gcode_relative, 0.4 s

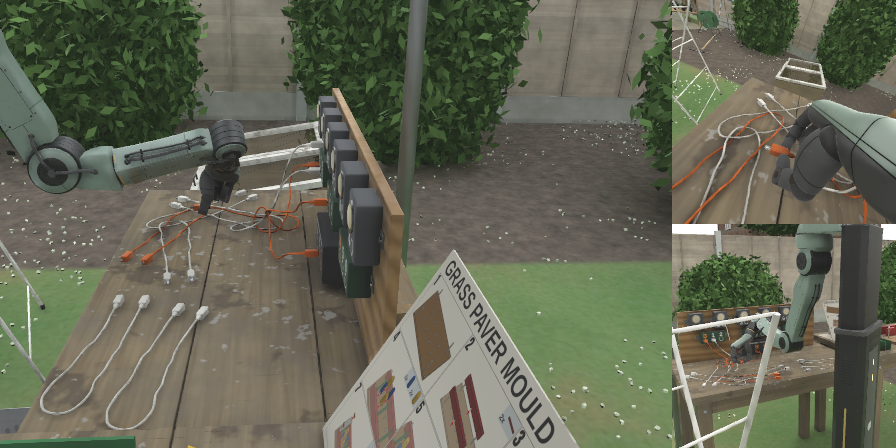R 540 -93 59, -21 20 -96, 62 79 3, 2, tips 22 40 129, 24 68 132, 8 55 75, -14 52 67. Base. Camera -85 -1376 613, 58 72 -38, 79 -62 3

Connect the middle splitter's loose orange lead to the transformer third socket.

G91 G1 X-16.0 Y-25.2 Z6.3 A-0.6 B1.6 C-16.6 S0.5
